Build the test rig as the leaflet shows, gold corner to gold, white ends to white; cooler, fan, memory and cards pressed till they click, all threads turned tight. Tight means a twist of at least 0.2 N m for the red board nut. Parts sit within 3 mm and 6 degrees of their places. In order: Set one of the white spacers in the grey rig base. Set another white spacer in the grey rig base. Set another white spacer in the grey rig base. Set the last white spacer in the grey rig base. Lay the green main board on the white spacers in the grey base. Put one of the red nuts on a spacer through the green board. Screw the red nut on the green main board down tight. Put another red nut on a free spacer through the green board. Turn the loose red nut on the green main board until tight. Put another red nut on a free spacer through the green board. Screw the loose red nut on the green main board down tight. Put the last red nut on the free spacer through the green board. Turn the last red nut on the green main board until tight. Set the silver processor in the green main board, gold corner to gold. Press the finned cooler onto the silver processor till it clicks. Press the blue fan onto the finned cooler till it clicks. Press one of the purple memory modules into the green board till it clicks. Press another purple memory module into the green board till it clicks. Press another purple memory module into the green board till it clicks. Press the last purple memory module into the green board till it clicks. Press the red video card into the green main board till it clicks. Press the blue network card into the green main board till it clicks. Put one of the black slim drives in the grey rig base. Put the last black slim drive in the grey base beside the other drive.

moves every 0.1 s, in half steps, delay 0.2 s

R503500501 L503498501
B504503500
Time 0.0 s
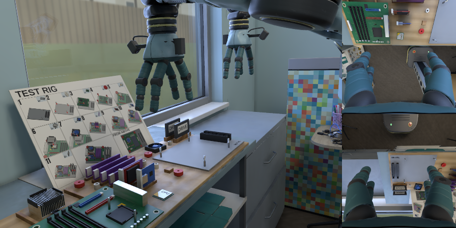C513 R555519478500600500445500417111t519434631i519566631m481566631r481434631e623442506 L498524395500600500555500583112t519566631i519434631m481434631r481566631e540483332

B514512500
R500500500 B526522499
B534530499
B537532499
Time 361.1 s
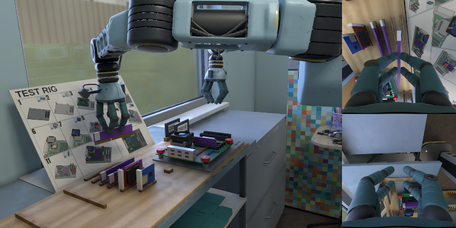C513 R543552538493599489582500443017t519483631i519516632m481517631r481483631e623489540 L461550445503600496436505577000t519508630i519492631m481492630r481508630e496486380

L635500559486580493500
L635500559487578495500
L634500557488578496500
L634500557487578499500e526492582
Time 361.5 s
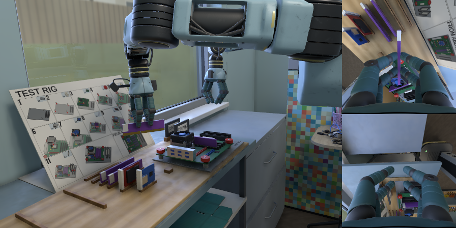C513 R543552538493599489582500443017t519483631i519516632m481517631r481483631e623489540 L483550455502599487476513596000t519508630i519492631m481492630r481508630e497485388

L634500557487578499500e532492588
L632504558487578501500e540492592
L628514553488576503500
L605542543490562502500
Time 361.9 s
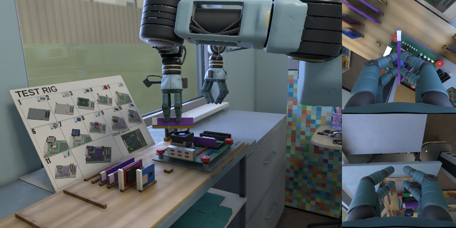C513 R543552538492599489582500443017t519483631i519516632m481517631r481483631e623489540 L508550466494598479525522594000t519508630i519492631m481492630r481508630e502484402

L577570529494544502500
L544578517498526501500
L522566506
L508542499
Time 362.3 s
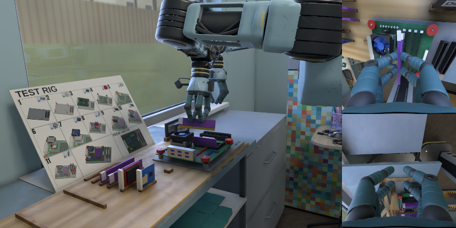C513 R543552538492599489582500443017t519483631i519516632m481517631r481483631e623489540 L522559472486596477551527582000t519508630i519492631m481492630r481508630e508487413

hold
hold
hold
hold
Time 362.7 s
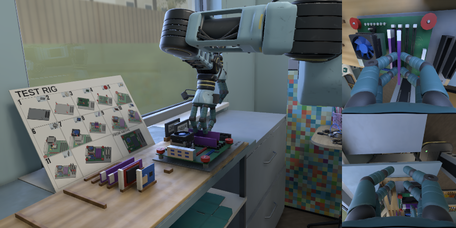C513 R543552538492599489582500443017t519483631i519516632m481517631r481483631e623489540 L523565472485596478553527581000t519508630i519492631m481492630r481508630e509490414

R501498497
hold
L498498496
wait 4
L499502498502500499500
L498506496503500497500t500479487m500534474
L498510496
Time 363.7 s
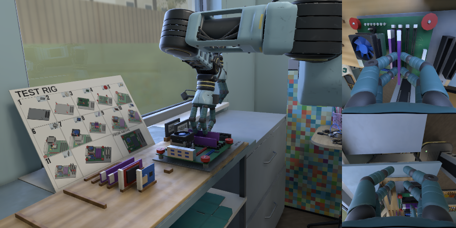C513 R543552538492599489582500443017t519483631i519516632m481517631r481483631e623489540 L522565472486596478553526581000t519508630i519492631m481492630r481508630e508490414

L500512496503500497500
L501514497
L500512496
hold
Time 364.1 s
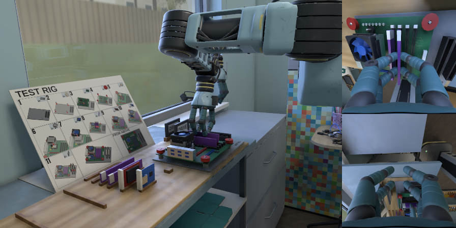C513 R543552538492599489582500443017t519483631i519516632m481517631r481483631e623489540 L522567472487597479553524581000t519508630i519492630m481492630r481508630e508491413

hold
hold
L501500497
hold
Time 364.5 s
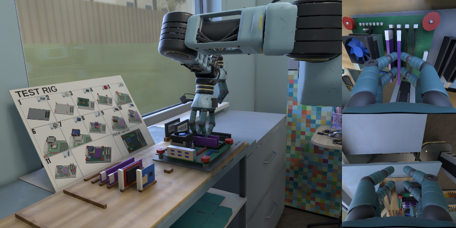C513 R543552538492599489582500443017t519483631i519516632m481517631r481483631e623489540 L522568472488597480553524581000t519508630i519492630m481492630r481508630e508492413

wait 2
Lt500484491i500528482m500527482r500474483
Lt500494498i500510496m500510496r500490496
Lt500501500i500499500m500499500r500501500
Lt500502500i500498500m500498500r500502500
hold
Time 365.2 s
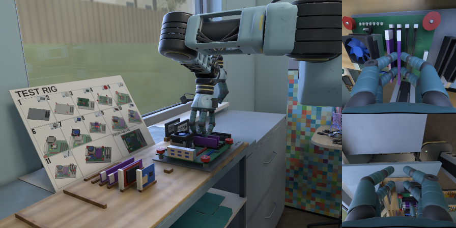C513 R543552538492599489582500443017t519483631i519516632m481517631r481483631e623489540 L522568472488597480553524581001t519508630i519491631m481491631r481509630e508492413

hold
hold
hold
L500484500
L503470501502506499500t500498501i500499500m500498500r500497500
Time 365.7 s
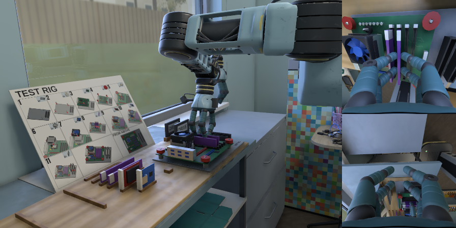C513 R543552538492599489582500443017t519483631i519516632m481517631r481483631e623489540 L522568472487597480553524581004t519510630i519490631m481490630r481511630e508492413

L503468501505532496500
L504478500506562493500t500498501m500499500r500497501
L502490499510584492500t500496501r500497501
L502496499511596489500t500496500m500499500r500496500
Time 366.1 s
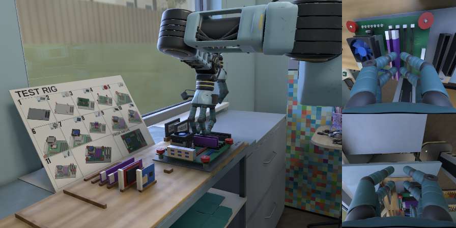C513 R543552538492599489582500443017t519483631i519516632m481517631r481483631e623489540 L522564473486598483565521573004t519509631i519489631m481488630r481508630e507489412

L502500499509602485500t500499499i500502499m500502499r500498499
L503500501506604484500t500496498i500508498m500508498r500493497
L503500501505604485500t500496498i500510497m500509497r500493497
L503500501502602484500
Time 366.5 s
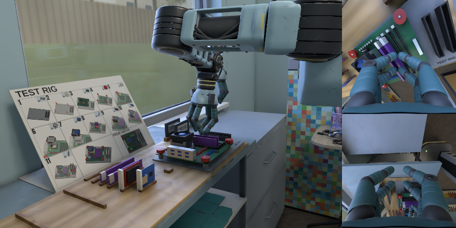C513 R543552538492599489582500443017t519483631i519516632m481517631r481483631e623489540 L523564473488599496595513527000t519506630i519490630m481490630r481505630e504489406

L503500501500602485500t500499499i500503499m500503499r500498499
L503500501498596486500
L500500500497580488500
L500500500498558490500r500497499
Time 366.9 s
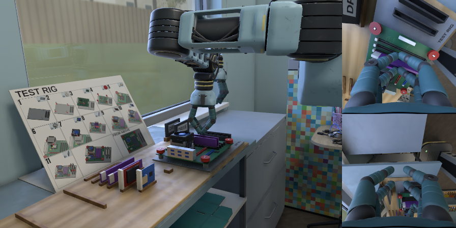C513 R543552538492599489582500443017t519483631i519516632m481517631r481483631e623489540 L523564474496600501595504470000t519506630i519493630m481491630r481505630e502491403

L500498500498534494500t500498500
hold
L501498497500506500500
hold
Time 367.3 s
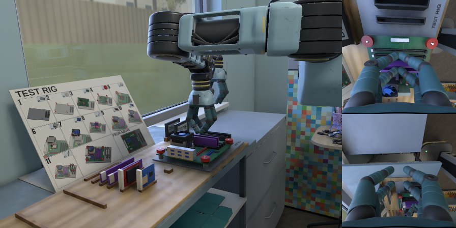C513 R543552538492599489582500443017t519483631i519516632m481517631r481483631e623489540 L523564474500600500585500447000t519506631i519492630m481491630r481505630e502492403

hold
hold
L501504497
L501510497
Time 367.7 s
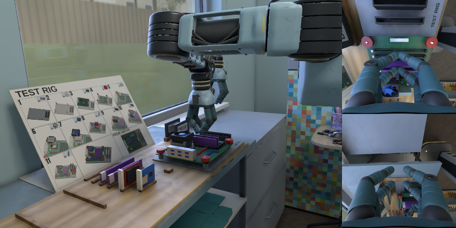C513 R543552538492599489582500443017t519483631i519516632m481517631r481483631e623489540 L523564474500600500584500446000t519506631i519492630m481491630r481505630e502492403

L501514497
L501514497
L501518497m500503499
L500522496
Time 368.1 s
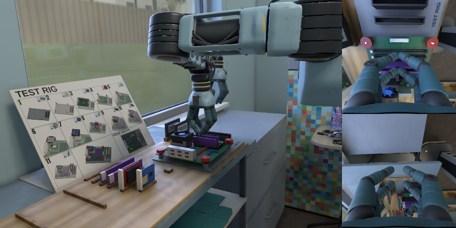C513 R543552538492599489582500443017t519483631i519516632m481517631r481483631e623489540 L524565474500600500584500446000t519506631i519492630m481491630r481504630e502492403

L498522496
hold
hold
L498524496
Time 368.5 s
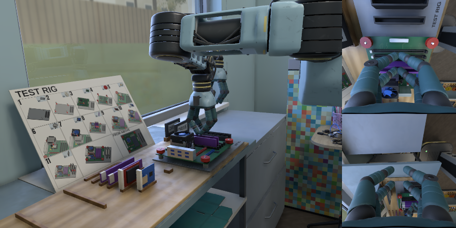C513 R543552538492599489582500443017t519483631i519516632m481517631r481483631e623489540 L524565474499600500584501446000t519506631i519492630m481491629r481503629e502493404

L498528496
L498532496
L498534496
hold
hold
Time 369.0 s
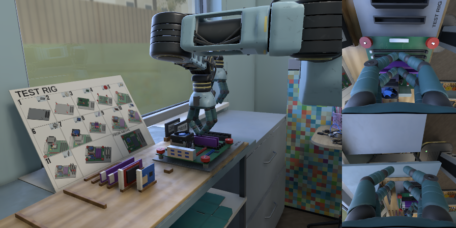C513 R543551537492599489582500443017t519483631i519516632m481517631r481483631e623489540 L524565474498600499584501446000t519506631i519492630m481491629r481504629e502493404

R504500505 L498502496501500497500i500503499
R508498510 L498470494500496500500t500498499m500503501r500499501e498480494
R512498514 L482446484500474500500t500500499i500501499m500501501r500501501e492468480
R514496514 L468432470501448502500t500505500i500497500m500498501r500506501e486456460
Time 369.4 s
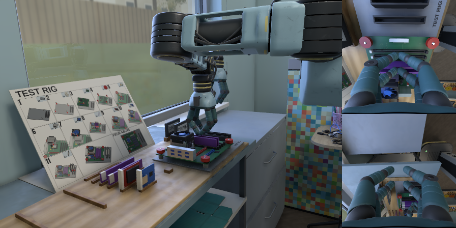C513 R544552538492599489582500443017t519483631i519516632m481517631r481483631e624489540 L524565474498600499584501446000t519506631i519492630m481491629r481504629e502492404

R514494507 L455446454502424499500t500508501i500494501m500495501r500509501
L445470445502408499500
R502498499 L436488444500400500500
L433498443499398498500t500502500
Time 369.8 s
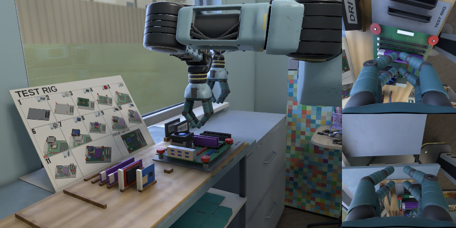C513 R545551540492599489582500443017t519483631i519516632m481517631r481483631e626489540 L518556470498600499596501473006t519511631i519489631m481489631r481510631e499487396

L433500443500398500500
L437498442500396500500
L437498442500396500500
L437500442500396500500
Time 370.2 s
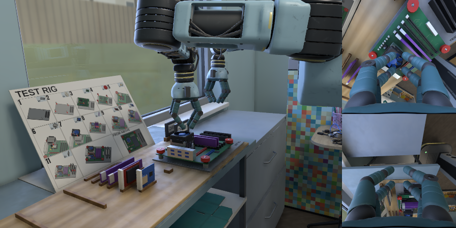C513 R545552541492599489582500443017t519483631i519516632m481517631r481483631e626489540 L507556461500600499595501531011t519514631i519487631m481486631r481514631e497486385

L435500443500398500500e496498448
L435500443498398501500e498494449
L435500443498396501500e500494452
L435500443498396501500
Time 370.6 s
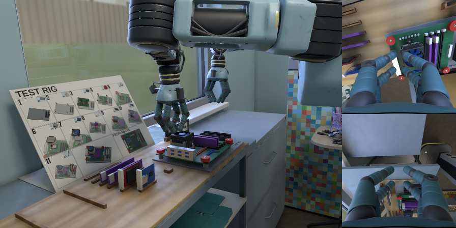C513 R545551541492599489582500443017t519483631i519516632m481517631r481483631e626489540 L496556451501600499561500579011t519514631i519486631m481486631r481514631e496486375

L435500443501396502500
L435498443501398502500
L435500443501398502500
L436500444498396501500
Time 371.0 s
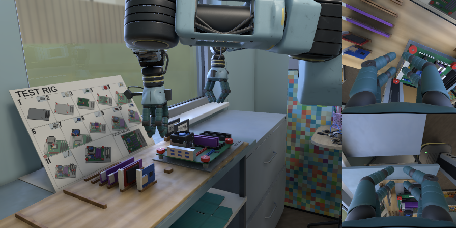C513 R545551541492599489582500443017t519483631i519516632m481517631r481483631e626489540 L485556442501600500506500600011t519514631i519486631m481486631r481514631e496486367

L436500444498396501500
L438504444498398501500
L441524447499406503500e504504479
L450546453499418503500
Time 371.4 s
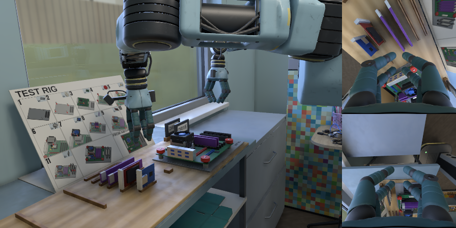C513 R545551540492599489582500443017t519483631i519516632m481517631r481483631e626489540 L474556433501600500449500586011t519514631i519486631m481486631r481514631e497487361

L466554471501444502500
L482550484
L495534493
hold
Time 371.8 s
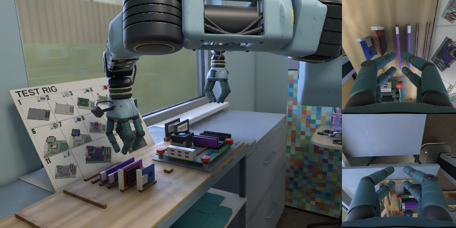C513 R545551540492599489582500443017t519483631i519516632m481517631r481483631e626489540 L466563427500600500418500557011t519514631i519486631m481486631r481514631e497489359

hold
hold
hold
hold
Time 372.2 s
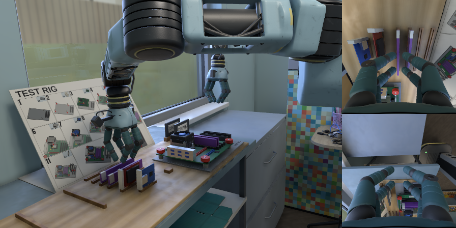C513 R545551540492599489582500443017t519483631i519516632m481517631r481483631e626489540 L466566426500600500417500555011t519514631i519486631m481486631r481514631e497490359

hold
L503500501
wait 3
L503508497
L505516496
L505528496
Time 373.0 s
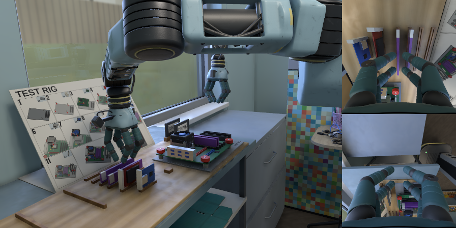C513 R545551540492599489582500443017t519483631i519516632m481517631r481483631e626489540 L466566427500600500417500555011t519514631i519486631m481486631r481514631e497490359

L505536496498500501500
L503536497
L503528497
L503518497
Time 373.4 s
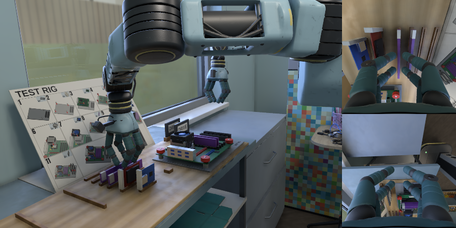C513 R545551540492599489582500443017t519483631i519516632m481517631r481483631e626489540 L466571426500600500417500555011t519514631i519486631m481486631r481514631e496492360

hold
hold
Lt500495500i500505500m500505500r500495500
hold
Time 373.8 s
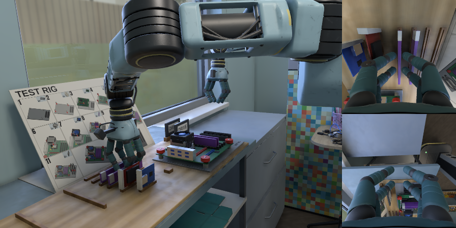C513 R545551540492599489582500443017t519483631i519516632m481517631r481483631e626489540 L467574426500600500417500555011t519514631i519486631m481486631r481514631e496493360

Lt500495500i500505500r500495500
Lt500495500i500506500m500505500r500495500
L502498499t500495498i500508497m500507497r500493497
Lt500486492i500522487m500521488r500479488
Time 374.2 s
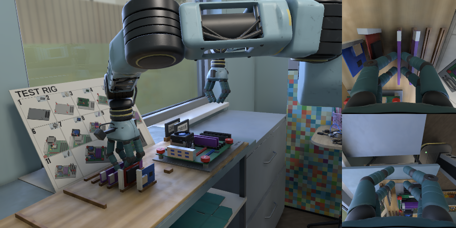C513 R545551540492599489582500443017t519483631i519516632m481517631r481483631e626489540 L467574426500600500417500555003t519509632i519490632m481490632r481510632e496493360

Lt500478486i500534476m500533477r500467477
Lt500476484i500536473m500535474r500465474
Li500535474m500534475r500466475
Lt500477486
hold
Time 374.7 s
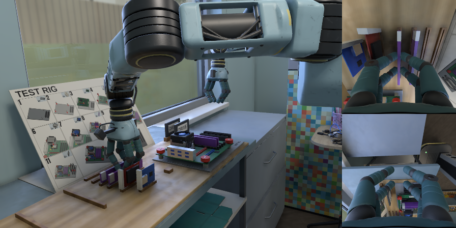C513 R545551540493599489582500443017t519483631i519516632m481517631r481483631e626489540 L467574426500600500417500555000t519508630i519492631m481492630r481508630e496493360

hold
L502484499
L502464499
L502430499
L504402500499502498500
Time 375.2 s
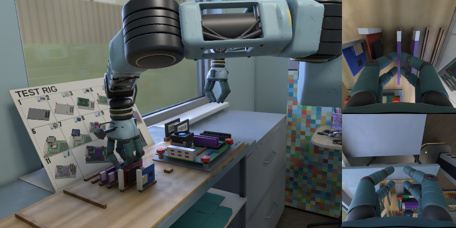C513 R545551540493599489582500443017t519483631i519516632m481517631r481483631e626489540 L467572426500600500417500555000t519508630i519492631m481492630r481508630e497492360

L516390513498512496500
L536396528498526494500
L561424553495546493500e496466538
L583456569492562492500
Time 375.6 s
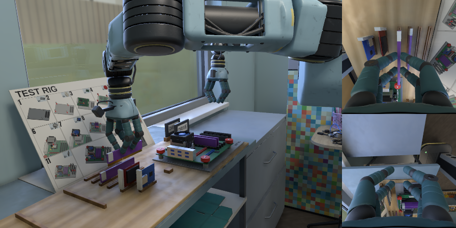C513 R545551540493599489582500443017t519483631i519516632m481517631r481483631e626489540 L469556428501600499420501560000t519508630i519492631m481492630r481508630e497487359

L597480581490574491500
L603492587488578492500
L604496589489580494500
L606500588487580495500
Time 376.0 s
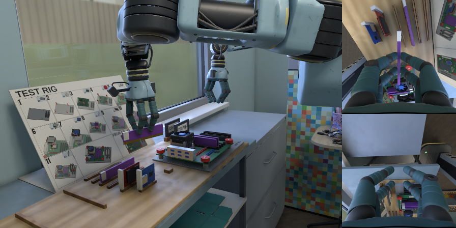C513 R545552541493599489582500443017t519483631i519516632m481517631r481483631e626489540 L485550442504600492453509588000t519508630i519492631m481492630r481508630e496483370

L606500588487580495500
L606500588488580496500
L606500588488580498500t500478487e533496621
L608500587489580500500
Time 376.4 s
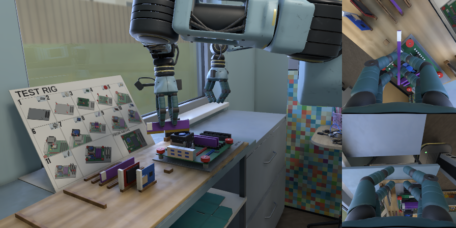C513 R545551541493599489582500443017t519483631i519516632m481517631r481483631e626489540 L500550455501599484492516598000t519508630i519492631m481492630r481508630e498483389

L607504585488580503500
L603514581488576503500
L583544565491562504500
L558572545494542502500
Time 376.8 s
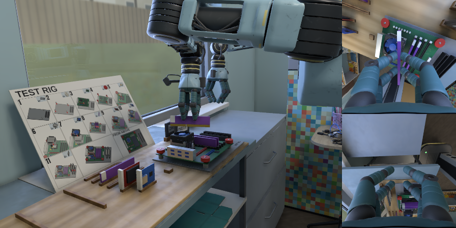C513 R545552541492599489582500443017t519483631i519516632m481517631r481483631e626489540 L517551470491597478536524590000t519508630i519492631m481492630r481508630e506483409

L531578522498524501500
L512564508
L504540498
L501518497503500501500
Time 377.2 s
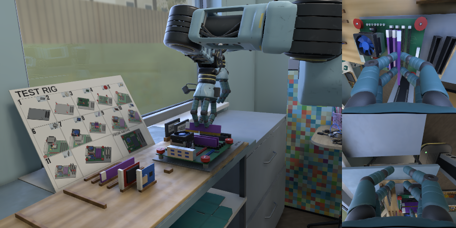C513 R545552541492599489582500443017t519483631i519516632m481517631r481483631e626489540 L525562476486596477552527581000t519508630i519492631m481492630r481508630e511489418

hold
hold
hold
hold
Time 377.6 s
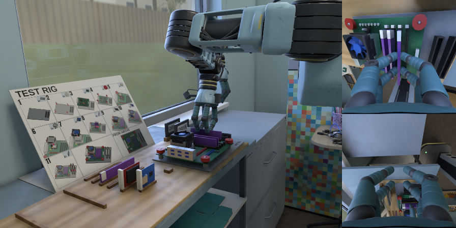C513 R545551541492599489582500443017t519483631i519516632m481517631r481483631e626489540 L525565476485596477553527581000t519508630i519492631m481492630r481508630e512490418

hold
L498498496
L498498494
hold
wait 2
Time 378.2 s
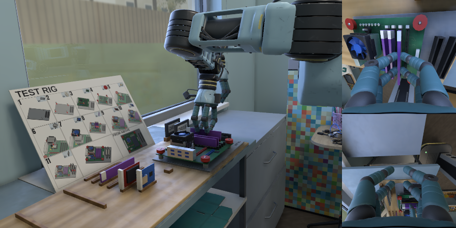C513 R545552541492599489582500443017t519483631i519516632m481517631r481483631e626489540 L524565476485596478552527581000t519508630i519492631m481492630r481508630e511490418

hold
L501502497
L501506497
L501508497
L501510497t500479488i500535473
L501512497
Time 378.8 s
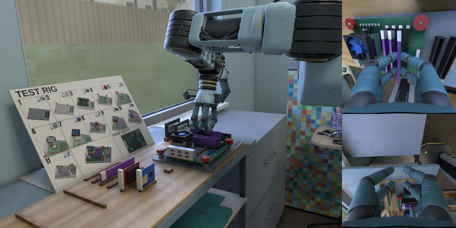C513 R545552541492599489582500443017t519483631i519516632m481517631r481483631e626489540 L524565476485596477552527581000t519508630i519492631m481492630r481508630e511490418

L501512497
L501510497
hold
hold
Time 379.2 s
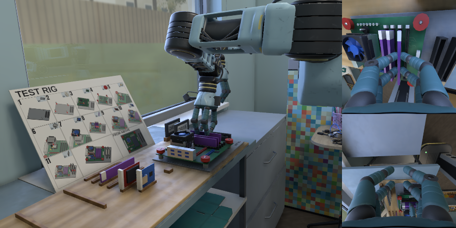C513 R545552541492599489582500443017t519483631i519516632m481517631r481483631e626489540 L524567476485596477552527581000t519508630i519492631m481492630r481508630e511491418

hold
Lt500484492i500528482m500527483r500473483
Lt500494497i500510495m500510495r500490495
Lt500501500i500499500m500499500r500501500
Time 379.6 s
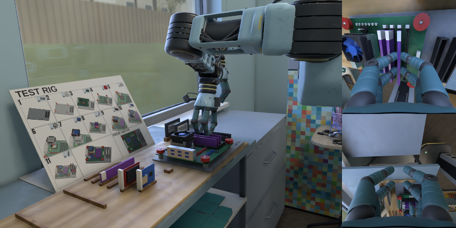C513 R545551541492599489582500443017t519483631i519516632m481517631r481483631e626489540 L524568475485596478552527581000t519508630i519492631m481492630r481508630e511492418

Lt500503500i500497500m500497500r500503500
hold
hold
hold
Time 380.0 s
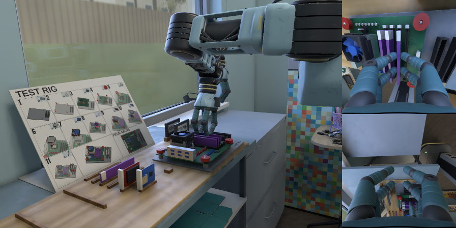C513 R545552541492599489582500443017t519483631i519516632m481517631r481483631e626489540 L524568476485596478552527581005t519510630i519489631m481489631r481510631e511492418

hold
L501484497t500499500
L502470499502506499500t500497501i500499500m500498500r500496500
L503470501505532496500
L504478500508562492500t500497501m500499501
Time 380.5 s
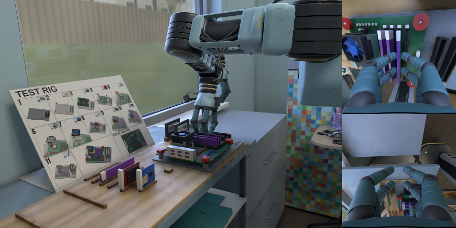C513 R545552541492599489582500443017t519483631i519516632m481517631r481483631e626489540 L524566476485596478553527581006t519510630i519488631m481488631r481511631e511491418

L504490498511586489500t500496500r500496500
L504496498512596486500t500497500m500499500r500498500
L502498499509602485500t500497498i500506498m500506498r500496498
L502500499508602484500t500495498i500510497m500509497r500493497
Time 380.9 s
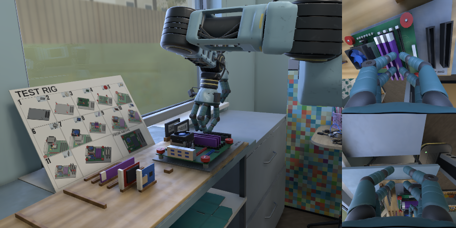C513 R545552541492599489582500443017t519483631i519516632m481517631r481483631e626489540 L525564476484598489582520553002t519506631i519488631m481487631r481506631e508488413

L502500499503604481500t500496498m500509497
L502500499501602482500
L500500500499602481500t500499499i500503499m500502499r500498499
L501500502498596484500
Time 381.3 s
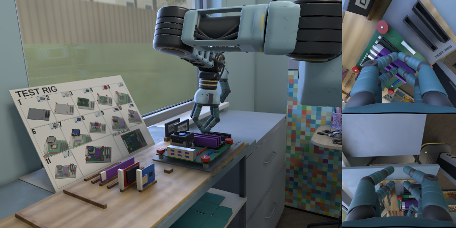C513 R545551541492599489582500443017t519483631i519516632m481517631r481483631e626489540 L525564477491600500600509499000t519504630i519492630m481491630r481504629e504489408

L501500502496580486500
L502500499498558490500
L502500499498534494500
hold
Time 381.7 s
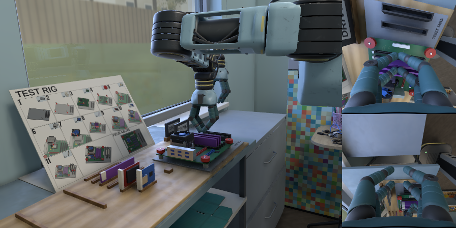C513 R545552541492599489582500443017t519483631i519516632m481517631r481483631e626489540 L525564478499600500588501453000t519505630i519492630m481491630r481504630e503492406

L501498497499506498500
hold
hold
hold
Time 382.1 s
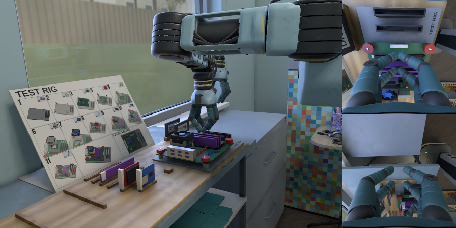C513 R545552541492599489582500443017t519483631i519516632m481517631r481483631e626489540 L526564478501600500584499446000t519505630i519492630m481491630r481504629e503492406

L501504497
L501508497
L501512497
L501512497
